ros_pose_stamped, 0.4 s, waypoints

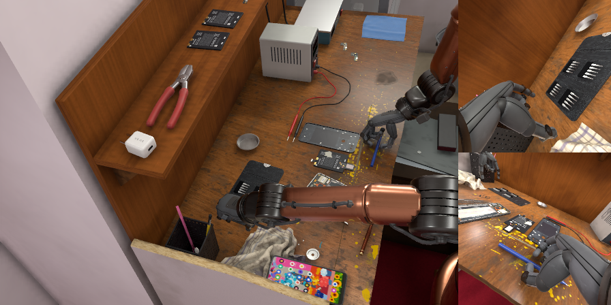R 461 -140 3, 5 47 -88, 100 -5 3, 9, tips 15 24 90, 15 54 92, 5 37 59, -8 34 53. L 735 207 49, 15 -5 -99, -96 25 -15, 47, tips 13 2 104, 13 -80 105, 5 -37 62, -8 -34 55. Camera 410 752 962, 33 -59 -73, -93 -35 -13
right_pose: {position: {x: 0.4607, y: -0.1400, z: 0.0034}, orientation: {x: -0.700, y: -0.671, z: -0.187, w: 0.159}}
right_gripper: {position: 0.0089}
right_thumb: {thumb_x: 0.0148, thumb_y: 0.0239, thumb_z: 0.0905}
right_index: {index_x: 0.0148, index_y: 0.0541, index_z: 0.0917}
right_middle: {middle_x: 0.0051, middle_y: 0.0367, middle_z: 0.0589}
right_ring: {ring_x: -0.0085, ring_y: 0.0341, ring_z: 0.0527}
left_pose: {position: {x: 0.7346, y: 0.2066, z: 0.0494}, orientation: {x: -0.608, y: 0.790, z: -0.064, w: 0.044}}
left_gripper: {position: 0.0473}
left_thumb: {thumb_x: 0.0127, thumb_y: 0.0016, thumb_z: 0.1044}
left_index: {index_x: 0.0130, index_y: -0.0799, index_z: 0.1050}
left_middle: {middle_x: 0.0052, middle_y: -0.0367, middle_z: 0.0621}
left_ring: {ring_x: -0.0085, ring_y: -0.0339, ring_z: 0.0554}

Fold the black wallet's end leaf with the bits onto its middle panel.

right_pose: {position: {x: 0.4683, y: -0.1358, z: 0.0284}, orientation: {x: -0.700, y: -0.671, z: -0.187, w: 0.159}}
right_gripper: {position: 0.0194}
right_thumb: {thumb_x: 0.0137, thumb_y: 0.0133, thumb_z: 0.0916}
right_index: {index_x: 0.0137, index_y: 0.0658, index_z: 0.0917}
right_middle: {middle_x: 0.0051, middle_y: 0.0367, middle_z: 0.0619}
right_ring: {ring_x: -0.0085, ring_y: 0.0336, ring_z: 0.0552}
left_gripper: {position: 0.0475}
left_thumb: {thumb_x: 0.0128, thumb_y: 0.0018, thumb_z: 0.1041}
left_index: {index_x: 0.0131, index_y: -0.0799, index_z: 0.1050}
left_middle: {middle_x: 0.0052, middle_y: -0.0367, middle_z: 0.0622}
left_ring: {ring_x: -0.0085, ring_y: -0.0339, ring_z: 0.0547}
